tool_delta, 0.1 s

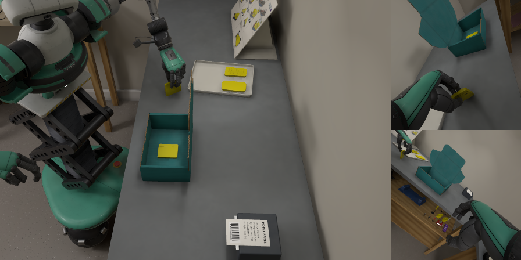R -470 806 569, 25 97 3, 97 -25 8, 48, tips 15 15 124, 24 78 125, 6 78 125, -10 40 66, -22 39 59. L -99 920 1103, 2 100 -2, -55 2 84, 9, tips 15 -34 125, 24 -58 126, 6 -60 125, -10 -40 66, -21 -39 60. Base. Camera 973, -1 73 68, 100 1 0

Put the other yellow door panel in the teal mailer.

R500500500500500500501t500500500m500500500r500500500l501500500 L500500500500500500491t500495500i500506500m500505500r500500500l500500501 B500500500
